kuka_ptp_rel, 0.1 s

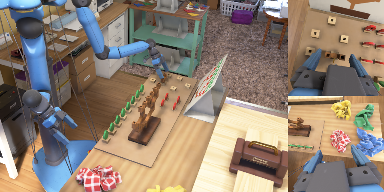R joints 55 0 130 39 -109 -50, 389 -428 268, 61 16 -78, 26 -97 0, 94. L joints 40 10 90 19 -77 -41, 511 486 104, 50 0 -87, 0 -100 0, 92. Torso joints 765. Base. Camera 1058 -1230 1204, -30 75 -59, 92 39 3

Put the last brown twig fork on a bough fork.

L: PTP_REL {A1 0.01, A2 0.00, A3 -1.60, A4 0.15, A5 1.50, A6 -0.57}
